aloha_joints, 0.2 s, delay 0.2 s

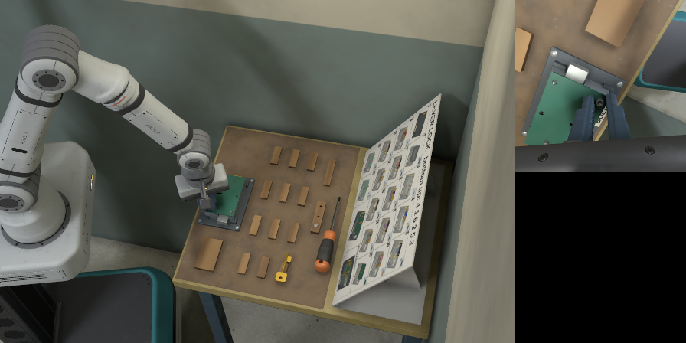R joints -1 24 129 0 28 78, 460 4 51, -1 0 -100, -97 -23 1, 13. Torso joints 516. Base. Camera 645 -918 1544, -4 56 -83, 100 -6 -8
[-0.012, 0.416, 2.244, -0.008, 0.487, 1.361, 0.12, 0.516, 0.000, 0.000, 0.000]

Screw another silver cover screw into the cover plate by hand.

[-0.011, 0.417, 2.243, -0.006, 0.488, 0.448, 0.12, 0.516, 0.000, 0.000, 0.000]
